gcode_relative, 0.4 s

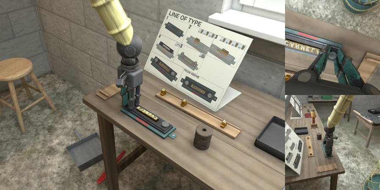R 712 -247 807, 0 0 -100, 6 100 0, 22. Base. Camera 150 -764 1416, 62 50 -61, 63 -77 0

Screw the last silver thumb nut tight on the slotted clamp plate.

G91 G1 X0.0 Y0.0 Z0.0 A0.0 B0.0 C0.4 S32.5
